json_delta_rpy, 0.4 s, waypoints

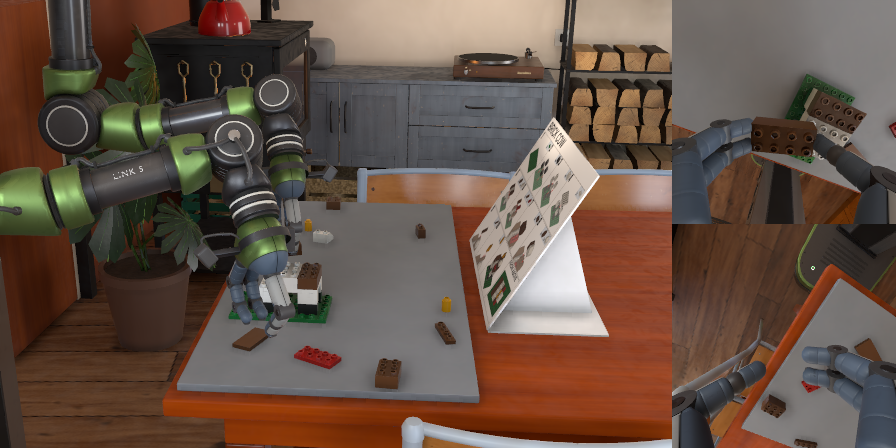R 428 -160 119, -1 0 -100, -58 82 0, 34, tips 0 -26 130, 12 25 131, -12 25 130. L 416 183 113, 0 3 -100, 31 -95 -2, 57, tips 0 36 137, 12 -38 139, -12 -38 139. Base. Camera 605 -1157 610, -8 94 -33, 100 8 0

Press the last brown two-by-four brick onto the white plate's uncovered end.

{"right": {"position": {"x": 0.1, "y": -0.1, "z": -0.1}, "thumb": {"thumb_x": 0.0, "thumb_y": -0.2, "thumb_z": 0.1}, "index": {"index_x": 0.0, "index_y": 0.2, "index_z": 0.1}, "middle": {"middle_x": 0.0, "middle_y": -0.5, "middle_z": -0.5}}, "left": {"position": {"x": -27.2, "y": -52.8, "z": -8.3}, "rotation": {"roll": -0.8, "pitch": 0.5, "yaw": -19.6}, "grip": 0.33, "thumb": {"thumb_x": 0.0, "thumb_y": -25.6, "thumb_z": -9.0}, "index": {"index_x": 0.0, "index_y": 22.8, "index_z": -6.7}, "middle": {"middle_x": 0.0, "middle_y": 22.8, "middle_z": -6.0}}, "base": {"forward": 0.1, "left": -0.2, "turn_left": 0.0}}
